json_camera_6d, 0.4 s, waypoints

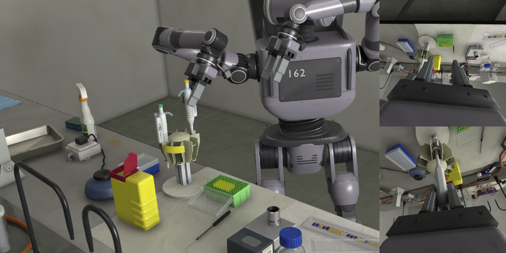R -4 -79 1769, -41 91 -2, 58 24 -78, 27. L 257 -159 1791, -36 93 5, 53 25 -81, 44. Camera 912, -10 -92 -39
{"right": {"position": [-0.004, -0.079, 1.769], "rotation": [0.704, 0.328, 0.630, 0.582, 0.242, -0.776], "gripper": 0.027}, "left": {"position": [0.257, -0.159, 1.791], "rotation": [0.762, 0.268, 0.590, 0.535, 0.253, -0.806], "gripper": 0.044}}

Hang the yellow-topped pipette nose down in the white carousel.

{"right": {"position": [-0.001, -0.055, 1.779], "rotation": [0.704, 0.327, 0.630, 0.582, 0.241, -0.776], "gripper": 0.018}, "left": {"position": [0.257, -0.159, 1.791], "rotation": [0.762, 0.259, 0.593, 0.541, 0.247, -0.804], "gripper": 0.044}}
